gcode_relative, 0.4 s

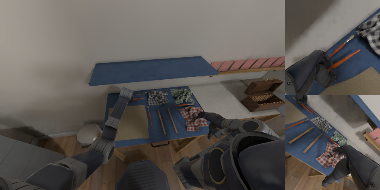R 277 -385 921, 0 0 -100, 100 0 0, 96, tips 15 -12 123, 21 106 124, 4 106 125, -13 107 122, -28 104 102. L 611 7 814, 0 0 -100, -100 3 0, 2, tips 18 -34 106, 19 -57 108, 6 -45 64, -10 -43 57, -22 -41 52. Base. Head -9 49. Camera 110 -13 1442, 65 -10 -75, -15 -99 0

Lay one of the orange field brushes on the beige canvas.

T1 G91 G1 X-0.3 Y0.0 Z0.1
T2 G91 G1 X-33.5 Y10.3 Z5.8 A0.0 B-0.1 C1.0 S0.0
